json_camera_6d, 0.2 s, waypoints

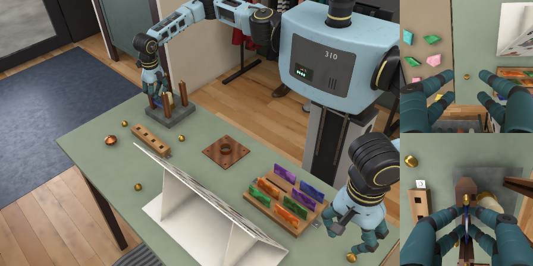R -165 -146 1337, 10 73 67, 70 -53 48, 0, tips 19 -7 130, 19 8 131, -19 8 131, -19 -7 131. L 300 204 691, 10 73 67, -67 -45 59, 34, tips 19 25 131, 19 -25 131, -19 -25 131, -19 25 131. Base. Camera 895, -10 -73 -67
{"right": {"position": [-0.165, -0.146, 1.337], "rotation": [-0.709, -0.424, 0.564, 0.698, -0.535, 0.476], "gripper": 0.000, "thumb": [0.019, -0.007, 0.130], "index": [0.019, 0.008, 0.131], "middle": [-0.019, 0.008, 0.131], "ring": [-0.019, -0.007, 0.131]}, "left": {"position": [0.300, 0.204, 0.691], "rotation": [-0.736, 0.509, -0.446, -0.670, -0.453, 0.588], "gripper": 0.034, "thumb": [0.019, 0.025, 0.131], "index": [0.019, -0.025, 0.131], "middle": [-0.019, -0.025, 0.131], "ring": [-0.019, 0.025, 0.131]}, "base": [0.000, 0.000, 0.000]}

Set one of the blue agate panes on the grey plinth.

{"right": {"position": [-0.163, -0.126, 1.356], "rotation": [-0.709, -0.425, 0.563, 0.699, -0.531, 0.479], "gripper": 0.000, "thumb": [0.019, 0.007, 0.123], "index": [0.019, -0.017, 0.117], "middle": [-0.019, -0.016, 0.117], "ring": [-0.019, 0.016, 0.117]}, "left": {"position": [0.300, 0.204, 0.691], "rotation": [-0.736, 0.508, -0.447, -0.670, -0.453, 0.588], "gripper": 0.034, "thumb": [0.019, 0.025, 0.131], "index": [0.019, -0.025, 0.131], "middle": [-0.019, -0.025, 0.131], "ring": [-0.019, 0.025, 0.131]}, "base": [0.000, 0.000, 0.000]}
